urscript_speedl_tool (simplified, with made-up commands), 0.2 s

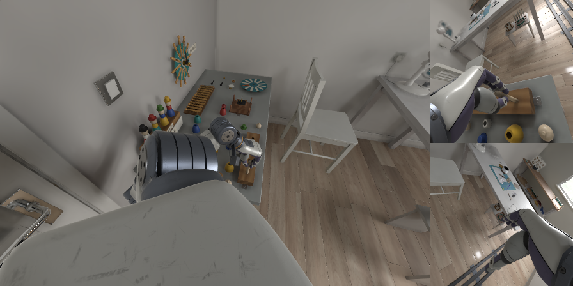R 517 194 174, 0 100 0, 94 0 33, 96, tips 15 -12 123, 21 106 124, 4 106 125, -13 107 122, -28 104 102. L 139 548 375, 4 100 3, -99 5 -12, 3, tips 15 -37 124, 24 -54 126, 6 -56 125, -10 -43 56, -22 -42 51. Base. Head 71 48. Camera 1435, 0 75 67, 100 0 0

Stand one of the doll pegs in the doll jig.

right: speedl(in_tool([0.000, 0.000, 0.000, 0.00, 0.00, 0.00]), a=5)
right: rq_move(0)
right: set_thumb([0.000, 0.000, 0.000])
right: set_index([0.000, 0.000, 0.000])
right: set_middle([0.000, 0.000, 0.000])
right: set_ring([0.000, 0.000, 0.000])
right: set_little([0.000, 0.000, 0.000])
left: speedl(in_tool([0.000, 0.002, 0.022, 0.00, 0.00, 0.00]), a=5)
left: rq_move(255)
left: set_thumb([0.000, 0.000, 0.000])
left: set_index([0.000, 0.000, 0.000])
left: set_middle([0.000, 0.000, 0.000])
left: set_ring([0.000, 0.000, 0.000])
left: set_little([0.000, 0.000, 0.000])
set_base([0.000, 0.000, 0.00])
set_head([0.00, 0.00])
